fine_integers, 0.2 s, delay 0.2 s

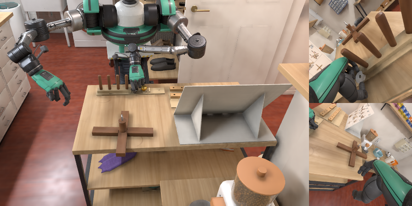R 587 -354 156, 0 0 -100, 49 87 0, 49, tips 15 14 124, 24 78 125, 7 79 126, -10 40 66, -21 39 60. L 346 -17 2, 6 8 -100, -99 11 -5, 18, tips 17 -24 106, 17 -71 106, 6 -44 67, -10 -40 59, -21 -40 54. Base. Camera 1439 -147 757, -78 17 -61, 19 98 3
58688,-35422,15612,-8000,-30336,13,4919,1517,1446,12401,2382,7839,12533,673,7893,12561,-958,4012,6592,-2099,3890,5964,34624,-1679,219,-20292,22683,230,1800,1669,-2434,10606,1691,-7097,10644,613,-4371,6679,-976,-4018,5940,-2089,-4024,5395,0,0,0

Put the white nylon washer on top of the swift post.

58706,-35440,15591,-8000,-30334,13,4954,1531,1469,12399,2379,7851,12533,675,7889,12564,-960,3994,6510,-2078,3888,6009,34599,-1718,859,-20289,22707,298,316,1684,-2624,10507,1687,-6696,10570,613,-4419,6479,-982,-4111,5829,-2124,-4147,5242,2,5,0
